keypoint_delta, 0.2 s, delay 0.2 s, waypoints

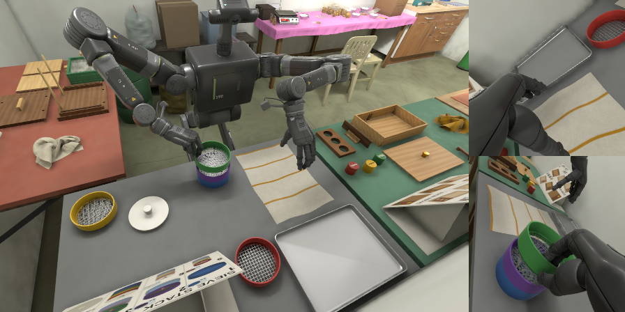R -115 616 612, 31 95 -5, 94 -31 -15, 0, tips 15 39 124, 23 54 125, 6 53 126, -10 42 56, -22 42 51. L 228 557 557, 0 100 0, -42 0 91, 96, tips 15 12 123, 21 -106 124, 4 -106 125, -13 -107 122, -28 -104 102. Base. Camera 736, 4 72 70, 100 -5 0

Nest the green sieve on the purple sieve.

R495523504511497494510495495t501514495i499494498m499492496r500499500l501499501 L500500500 B500500500
